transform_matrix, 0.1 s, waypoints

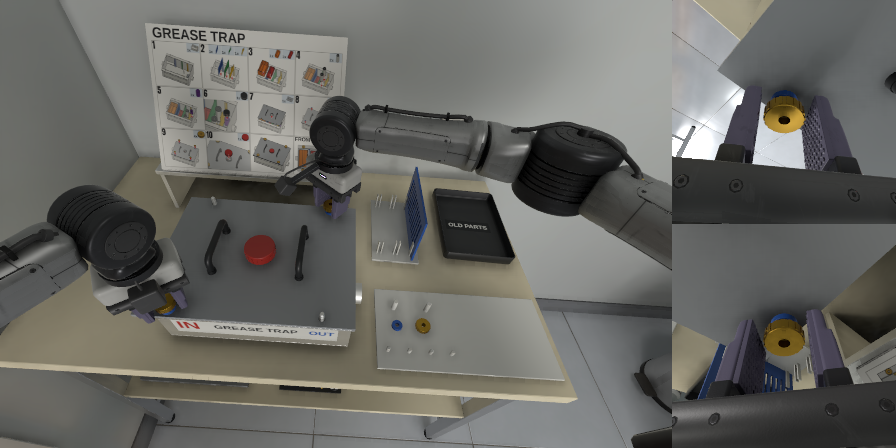R 563 135 179, 0 1 -100, 80 60 0, 36. L 384 419 178, 0 0 -100, 38 -93 0, 36. Base. Camera 129 223 615, 65 -15 -75, -17 -98 6
right matrix: -0.605 0.797 0.001 0.563 0.796 0.605 0.005 0.135 0.004 0.004 -1.000 0.179; gripper: 0.036
left matrix: 0.926 0.377 0.003 0.384 0.377 -0.926 -0.001 0.419 0.003 0.002 -1.000 0.178; gripper: 0.036
base: 0.000 0.000 0.000

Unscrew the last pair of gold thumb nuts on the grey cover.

right matrix: 0.084 0.996 0.000 0.563 0.996 -0.084 0.004 0.135 0.004 0.000 -1.000 0.178
left matrix: 0.938 -0.347 0.002 0.384 -0.346 -0.938 -0.004 0.419 0.003 0.003 -1.000 0.178
base: 0.001 0.000 0.001
